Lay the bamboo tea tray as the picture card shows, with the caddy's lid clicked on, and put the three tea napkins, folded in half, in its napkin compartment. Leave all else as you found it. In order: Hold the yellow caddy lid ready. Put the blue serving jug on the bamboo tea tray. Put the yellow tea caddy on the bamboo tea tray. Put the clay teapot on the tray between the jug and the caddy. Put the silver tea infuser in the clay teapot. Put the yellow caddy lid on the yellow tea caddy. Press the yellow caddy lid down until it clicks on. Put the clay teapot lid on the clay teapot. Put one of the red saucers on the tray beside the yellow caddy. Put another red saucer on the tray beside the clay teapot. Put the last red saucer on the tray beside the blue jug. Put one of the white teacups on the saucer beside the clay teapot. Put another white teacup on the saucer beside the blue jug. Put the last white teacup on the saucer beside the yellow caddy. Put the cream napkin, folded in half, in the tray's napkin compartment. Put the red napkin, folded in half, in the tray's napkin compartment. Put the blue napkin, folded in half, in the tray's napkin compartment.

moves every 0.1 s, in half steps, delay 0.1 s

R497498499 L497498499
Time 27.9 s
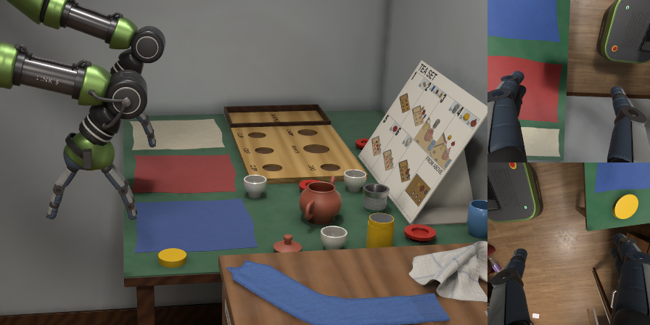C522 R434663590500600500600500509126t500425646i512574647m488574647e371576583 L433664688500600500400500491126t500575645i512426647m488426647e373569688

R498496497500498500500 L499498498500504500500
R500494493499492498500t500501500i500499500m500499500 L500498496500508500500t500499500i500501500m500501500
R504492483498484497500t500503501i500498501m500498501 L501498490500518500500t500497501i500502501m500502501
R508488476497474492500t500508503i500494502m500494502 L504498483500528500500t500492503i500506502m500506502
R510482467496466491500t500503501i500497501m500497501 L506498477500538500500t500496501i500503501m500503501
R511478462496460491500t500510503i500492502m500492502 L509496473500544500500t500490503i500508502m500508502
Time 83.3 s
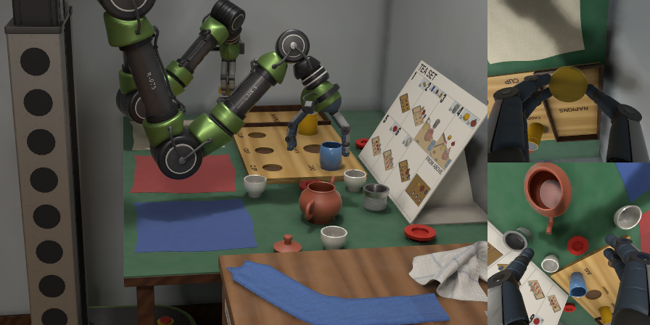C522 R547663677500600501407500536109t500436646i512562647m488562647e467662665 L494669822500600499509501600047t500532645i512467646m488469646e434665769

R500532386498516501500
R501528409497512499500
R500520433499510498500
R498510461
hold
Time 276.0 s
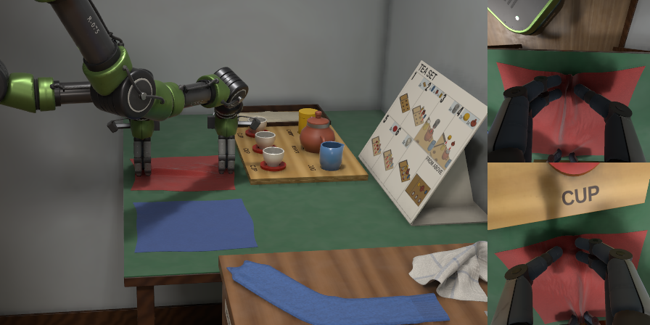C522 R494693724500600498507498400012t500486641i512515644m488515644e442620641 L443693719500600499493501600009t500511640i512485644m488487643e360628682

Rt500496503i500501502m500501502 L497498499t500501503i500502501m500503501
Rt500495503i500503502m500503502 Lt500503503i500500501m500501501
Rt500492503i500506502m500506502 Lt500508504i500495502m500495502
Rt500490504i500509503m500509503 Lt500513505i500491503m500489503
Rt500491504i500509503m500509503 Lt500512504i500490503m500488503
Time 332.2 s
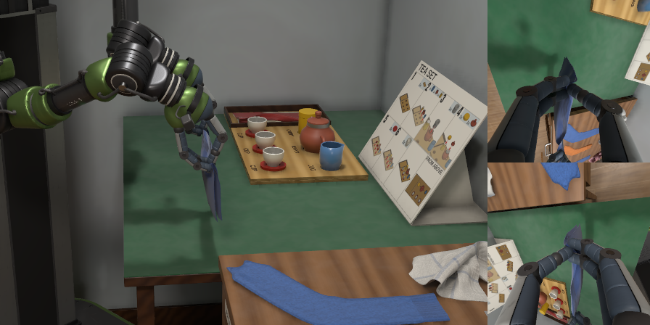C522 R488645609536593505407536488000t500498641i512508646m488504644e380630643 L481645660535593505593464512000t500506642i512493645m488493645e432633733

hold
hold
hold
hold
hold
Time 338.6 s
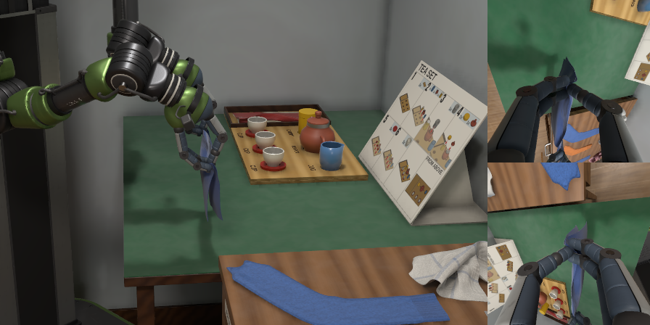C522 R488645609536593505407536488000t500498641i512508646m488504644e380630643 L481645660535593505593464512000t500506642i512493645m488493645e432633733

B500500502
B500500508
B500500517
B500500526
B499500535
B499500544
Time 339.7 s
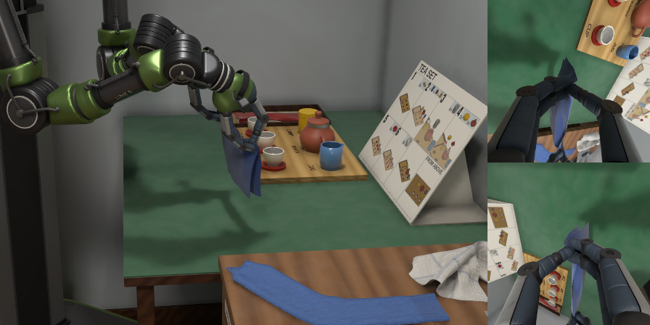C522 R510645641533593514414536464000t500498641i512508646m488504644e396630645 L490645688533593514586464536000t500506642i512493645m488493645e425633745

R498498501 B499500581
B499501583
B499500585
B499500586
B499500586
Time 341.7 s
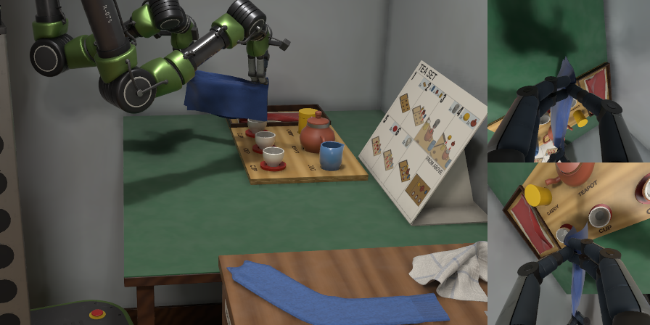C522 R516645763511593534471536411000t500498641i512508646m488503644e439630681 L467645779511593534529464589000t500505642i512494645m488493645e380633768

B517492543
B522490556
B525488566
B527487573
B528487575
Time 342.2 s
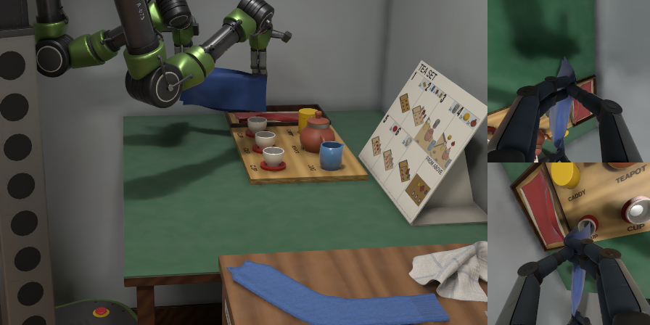C522 R516645788505593536488536407000t500498641i512508646m488503644e453630691 L465645794505593535512464593000t500505642i512494645m488493645e381633767

B528487574
B526488569
B523489562
B519491551
B514493537
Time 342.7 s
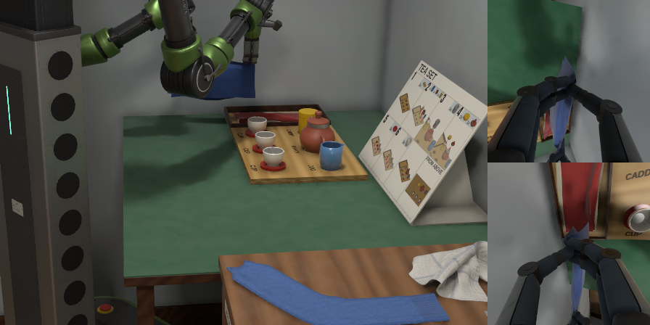C522 R507645819496593535511536407000t500499641i512508646m488504644e470630710 L456645813496593535489464593000t500505642i512494645m488493645e382633765

B508496521
hold
hold
hold
hold
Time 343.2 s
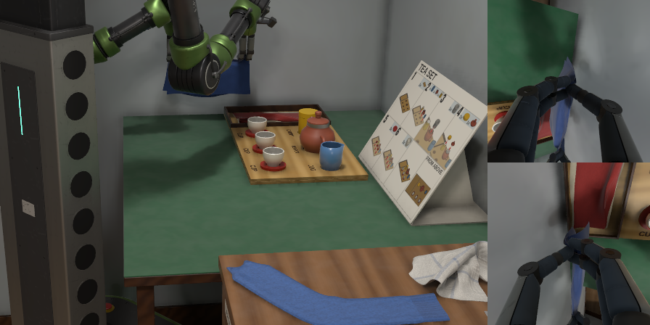C522 R504645825494593535516536408000t500498641i512508646m488504644e474630717 L454645816494593535484464592000t500505642i512494645m488493645e382633765

hold
hold
hold
hold
hold
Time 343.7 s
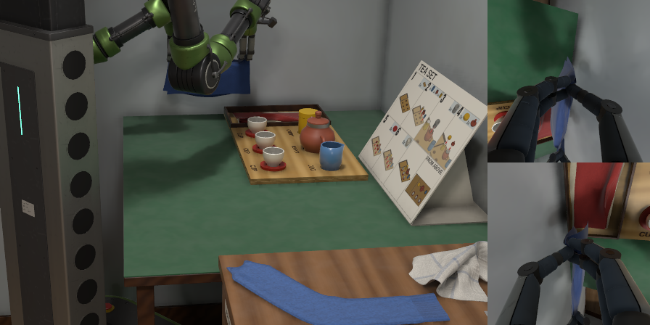C522 R505645825494593535516536408000t500498641i512508646m488504644e474630717 L454645816494593535485464592000t500505642i512494645m488493645e382633765

hold
hold
hold
hold
hold
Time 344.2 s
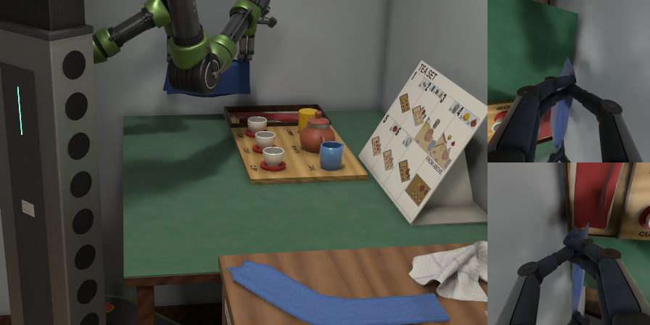C522 R504645825494593535516536408000t500498641i512508646m488503644e474630717 L454645816494593535485464592000t500505642i512494645m488493645e382633765

hold
hold
hold
hold
hold
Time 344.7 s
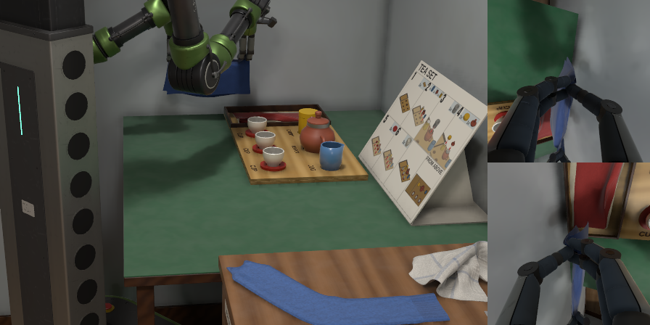C522 R504645825494593535516536408000t500498641i512508646m488503644e474630717 L454645816494593535485464592000t500505642i512494645m488493645e382633765

hold
hold
hold
hold
hold
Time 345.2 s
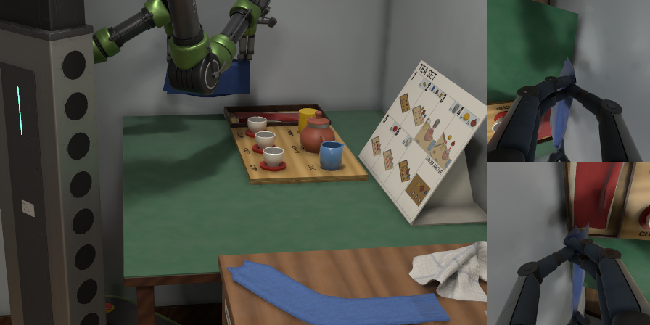C522 R504645825494593535516536408000t500498641i512508646m488503644e474630717 L454645816494593535485464592000t500505642i512494645m488493645e382633765

hold
hold
hold
hold
hold
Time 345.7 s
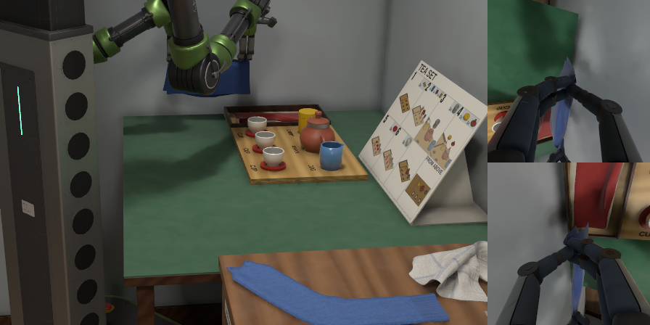C522 R504645825494593535516536408000t500498641i512508646m488503644e474630717 L454645816494593535485464592000t500505642i512494645m488493645e382633765

hold
hold
hold
hold
hold
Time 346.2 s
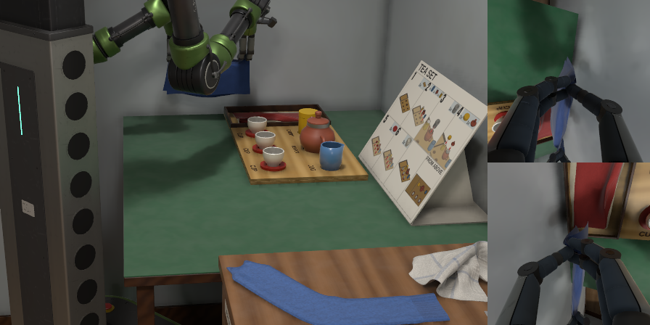C522 R504645825494593535516536408000t500498641i512508646m488503644e474630717 L454645816494593535485464592000t500505642i512494645m488493645e382633765

hold
hold
hold
hold
hold
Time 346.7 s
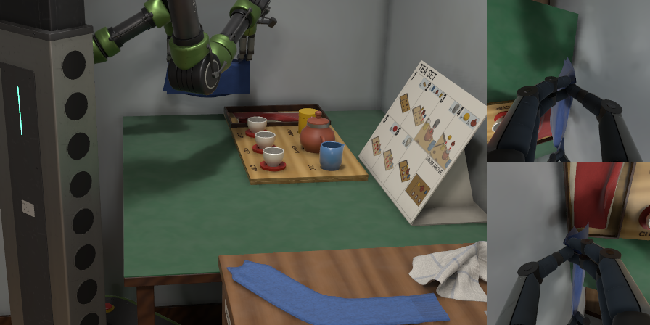C522 R504645825494593535516536408000t500498641i512508646m488503644e474630717 L454645816494593535485464592000t500505642i512494645m488493645e382633765

hold
hold
hold
hold
hold
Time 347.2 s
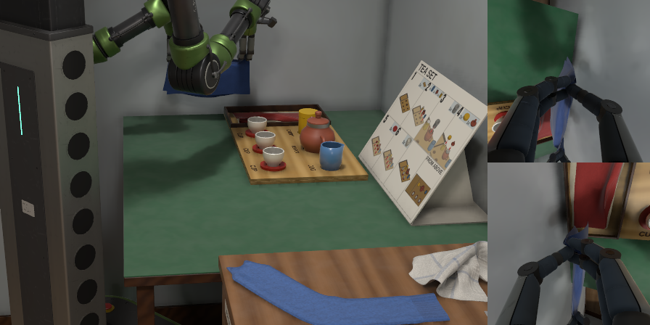C522 R504645825494593535516536408000t500498641i512508646m488503644e474630717 L454645816494593535485464592000t500505642i512494645m488493645e382633765

hold
hold
hold
hold
hold
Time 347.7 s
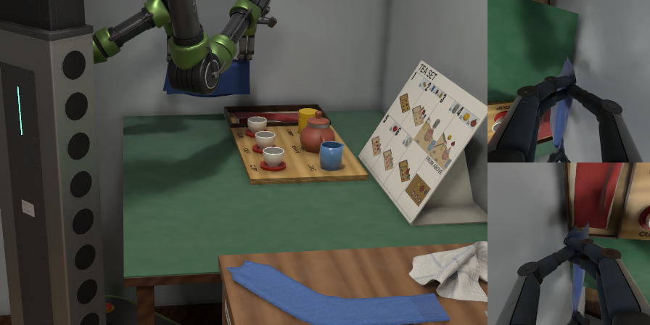C522 R504645825494593535516536408000t500498641i512508646m488503644e474630717 L454645816494593535485464592000t500505642i512494645m488493645e382633765

hold
hold
R508500502 L508500502
R520500506503500501500 L519502504
R542502513506502501500 L541504512503502501500
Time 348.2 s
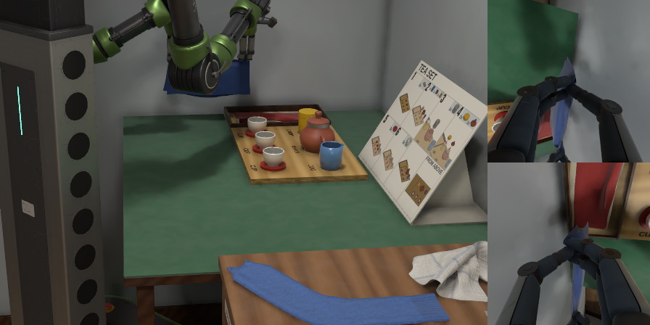C522 R505645825494593535516536408000t500498641i512508646m488503644e474630717 L454645816494593535485464592000t500505642i512494645m488493645e382633765

R561504520507504500500 L561506518504502500500
R574506526510504501500 L576510522506504501500
R581506529510504501500 L582512523506504501500
R581508529511502502500 L582514523
R581510529510502501500 L581514522504502500500
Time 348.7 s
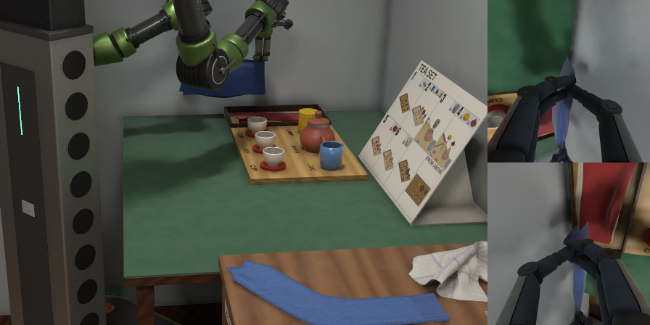C522 R518647830494591540514541410000t500498641i512508646m488503644e479628721 L467647820494592538487462591000t500505642i512494645m488493645e392632767

R578512528512502500500 L578516521504502500500
R575512528512502500500 L575516520
R574512526512502500500 L574518519504502500500
R570516524511502502500 L571520518
R568518525510500501500 L569522518503500498500
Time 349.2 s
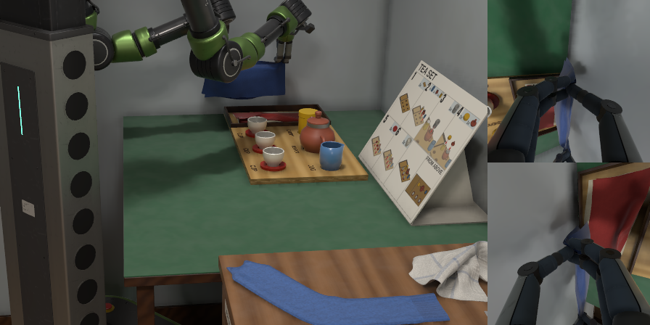C522 R533649836493588547512547413000t500498641i512508646m488503644e487624726 L483651825494591540488459590000t500505642i512494645m488493645e405629770

R566520524510500501500 L566524517503500498500
R563522524510500501500 L563524516
R562522522510500501500 L560526516504500500500
R559524521510500501500 L557528515
R552524518510502501500 L554528513
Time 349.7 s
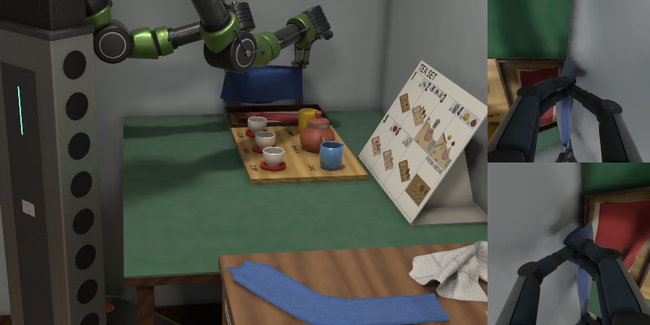C522 R547654841492585553512553416000t500498641i512508646m488503644e495619731 L496656829494590542487457589000t500505642i512494645m488493645e417625772

R543520515 L541522509
R528514510507502500500 L528516506
R515508505504500500500 L514508503
R504502502
L500500500
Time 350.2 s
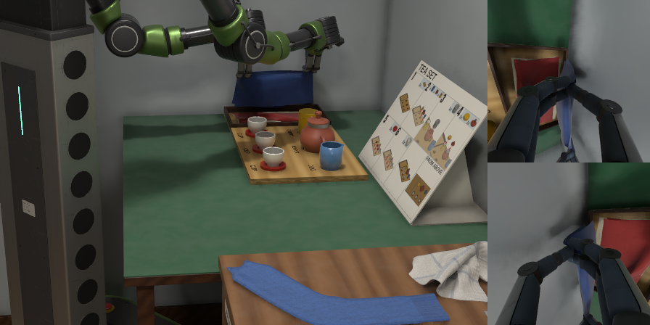C522 R554658844492582557511557419000t500499641i512508646m488503644e501615735 L504660830494590543487456589000t500505642i512494645m488493645e424621773

hold
R497498499
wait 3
R496496500 L496498500
hold
hold
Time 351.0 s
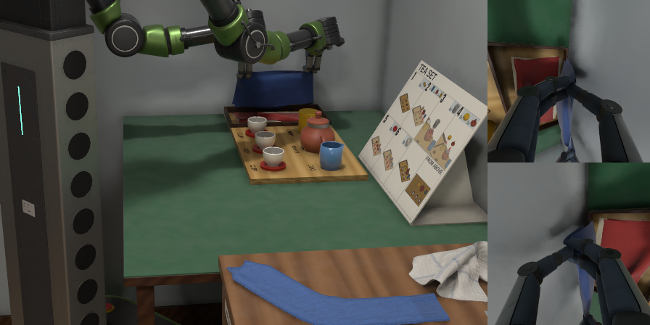C522 R554658844492582557511557419000t500499641i512508646m488503644e501615735 L504660830494590543487457589000t500505642i512494645m488493645e425621774

hold
hold
R497498499
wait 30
R497502499 L497504499
R497508499 L497510499
R498520497 L497520499
R497528495 L498528497
R499532491499500498500 L497532495
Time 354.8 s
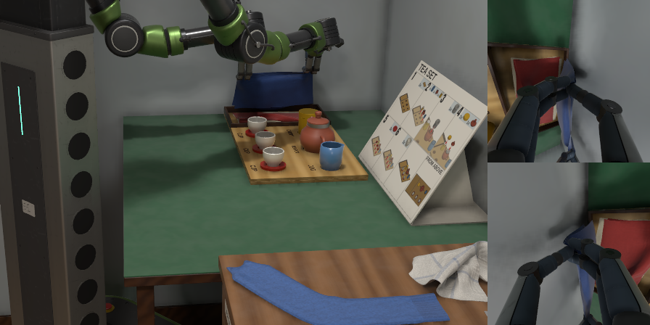C522 R554659844492582557511557419000t500498641i512508646m488503644e501615735 L504662830494590543487456589000t500505642i512494645m488493645e424621774

R500534488497500499500 L499532491
R499532484494500499500 L500530488
R500530481490500499500 L499528484
R499530477487500499500 L500526481
R501530473486500497500 L499526479497500499500
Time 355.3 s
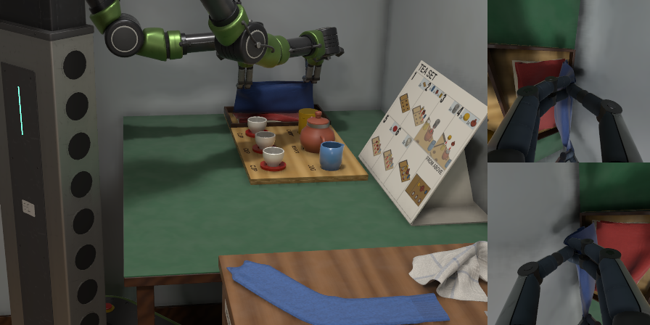C522 R554666842492583555511555418000t500498641i512508646m488503644e502615735 L504668829494590543487456589000t500505642i512494645m488493645e424621773

R501530468486500497500 L499526477494500499500
R502530466486500497500 L500526474492500498500
R502528466484500498500 L501526473489500498500
R502528466484500498500 L501524473489500498500
R503528465483500496500 L501524476489500498500
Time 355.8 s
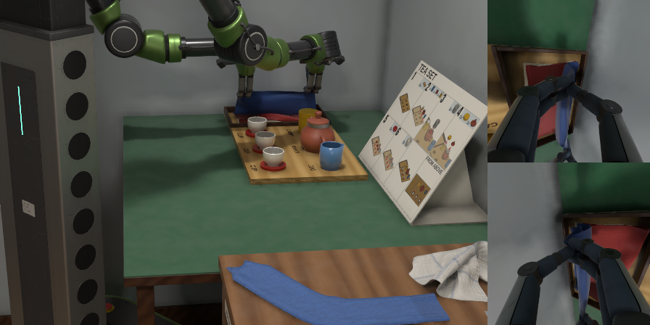C522 R555672836493588547512547413000t500498641i512508646m488503644e501616733 L504674824495592540487460591000t500505642i512494645m488493645e425621772

R503530465483500496500 L501524476489500498500
R502530466483500496500 L501526476487500499500
R503528467484500498500 L501524476487500499500
R501526468484500498500 L500522478487500499500
R502524470484500498500 L500522478489500498500
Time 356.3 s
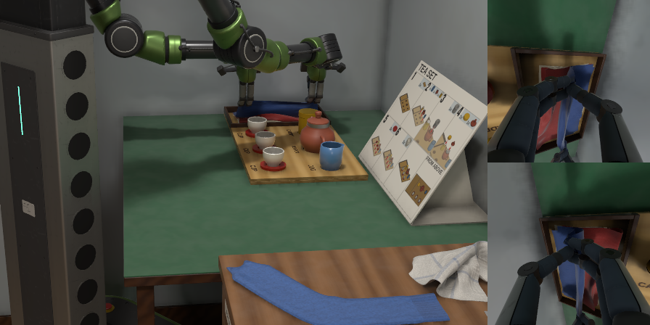C522 R556679829495593537513537408000t500498641i512508646m488503644e501617732 L505679819495594533487467594000t500505642i512494645m488493645e425621771

R500522471486500497500 L500522481489500498500
R501520473487500499500 L500520481490500499500
R500518474489500498500 L499518484492500498500
R500516478490500499500 L500516486492500498500
R500512481492500498500 L500512488
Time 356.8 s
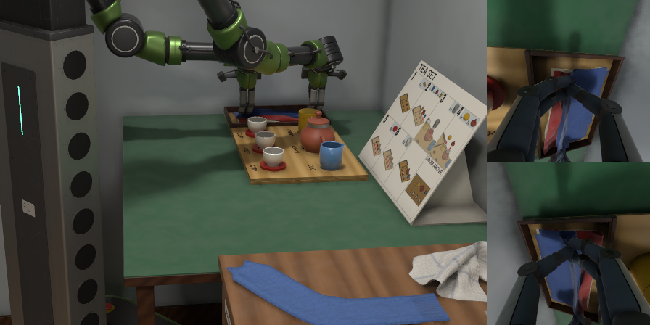C522 R557683823496596528513528405000t500498641i512508646m488503644e501617731 L506683815496597526486474596000t500505642i512494645m488493645e425620771

R499508487 L499508491494500499500
L498504494
R498500497497500499500
hold
hold
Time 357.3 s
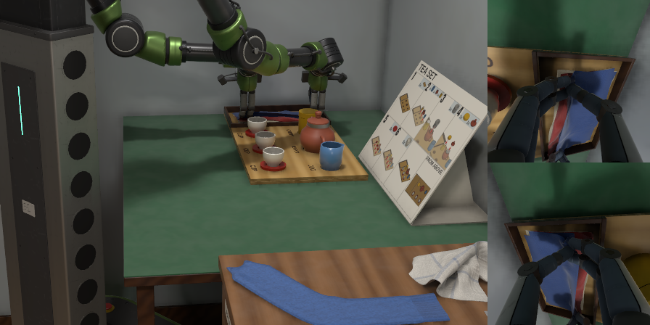C522 R557686820497597524513525404000t500498641i512508646m488503644e501617731 L506685813497597522486477596000t500505642i512494645m488493645e426620771

hold
R497498499
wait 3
R499498498497500499500 L497498499497500499500
R498498497494500499500t500505498i500490496m500496498 L498498497494500499500t500491496
R498496497487500499500t500497501i500497498m500502500 L498498497487500499500t500495498i500505498m500505498
R497496492482500498500t500489504i500504500m500509502 L498498494482500498500t500504501i500497500m500497500
